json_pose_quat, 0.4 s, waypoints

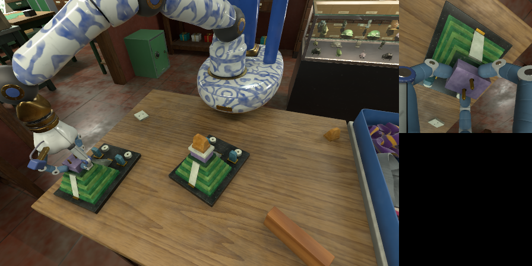R 610 -283 906, 1 -1 -100, 0 -100 1, 41, tips 0 -29 133, 26 13 133, -25 13 132. Base. Camera 777 189 1318, -65 -31 -69, -37 93 -7
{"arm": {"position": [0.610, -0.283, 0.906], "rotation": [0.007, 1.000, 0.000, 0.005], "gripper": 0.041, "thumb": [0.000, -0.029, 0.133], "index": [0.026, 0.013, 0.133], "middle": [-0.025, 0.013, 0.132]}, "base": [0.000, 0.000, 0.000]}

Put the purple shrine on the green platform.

{"arm": {"position": [0.611, -0.283, 0.906], "rotation": [0.007, 1.000, 0.000, 0.004], "gripper": 0.044, "thumb": [0.000, -0.031, 0.133], "index": [0.027, 0.014, 0.133], "middle": [-0.026, 0.014, 0.132]}}
